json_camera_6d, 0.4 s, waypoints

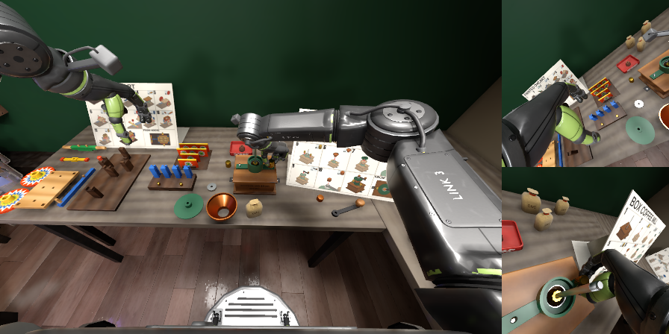R 75 -21 630, 0 69 73, 80 -44 41, 17, tips 15 31 125, 24 62 125, 6 63 125, -9 40 61, -21 40 54. L -285 -98 416, 0 68 73, -2 73 -68, 75, tips 15 -2 125, 24 -92 125, 7 -92 126, -10 -40 66, -21 -39 60. Base. Head 0 47. Camera 559, 0 -69 -73
{"right": {"position": [0.075, -0.021, 0.630], "rotation": [-0.600, -0.581, 0.550, 0.800, -0.440, 0.408], "gripper": 0.017, "thumb": [0.015, 0.031, 0.125], "index": [0.024, 0.062, 0.125], "middle": [0.006, 0.063, 0.125], "ring": [-0.009, 0.040, 0.061], "little": [-0.021, 0.040, 0.054]}, "left": {"position": [-0.285, -0.098, 0.416], "rotation": [1.000, 0.017, -0.011, -0.020, 0.729, -0.684], "gripper": 0.075, "thumb": [0.015, -0.002, 0.125], "index": [0.024, -0.092, 0.125], "middle": [0.007, -0.092, 0.126], "ring": [-0.010, -0.040, 0.066], "little": [-0.021, -0.039, 0.060]}, "base": [0.000, 0.000, 0.000], "head": [0.004, 0.813]}

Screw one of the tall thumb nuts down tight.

{"right": {"position": [0.076, -0.021, 0.630], "rotation": [-0.920, -0.285, 0.270, 0.393, -0.672, 0.628], "gripper": 0.029, "thumb": [0.015, 0.024, 0.125], "index": [0.024, 0.069, 0.125], "middle": [0.006, 0.069, 0.125], "ring": [-0.009, 0.040, 0.064], "little": [-0.021, 0.039, 0.057]}, "left": {"position": [-0.284, -0.098, 0.415], "rotation": [1.000, 0.017, -0.011, -0.020, 0.729, -0.684], "gripper": 0.075, "thumb": [0.015, -0.002, 0.125], "index": [0.024, -0.092, 0.125], "middle": [0.007, -0.092, 0.126], "ring": [-0.010, -0.040, 0.065], "little": [-0.021, -0.039, 0.060]}, "base": [0.000, 0.000, 0.000], "head": [0.004, 0.813]}
